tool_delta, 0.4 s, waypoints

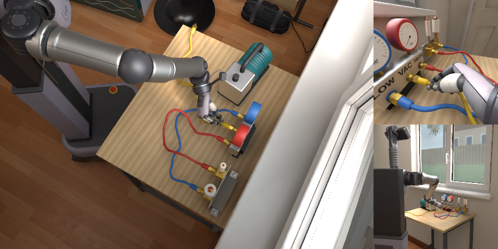R 91 1041 394, 67 66 -34, -49 5 -87, 0, tips 13 33 106, 13 49 107, 6 38 53, -8 37 47. Base. Camera 1101, -2 94 34, 100 2 0

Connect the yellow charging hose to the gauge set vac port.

R512499513500501500500t506545472i511454467m500500500r500500499 B500500500
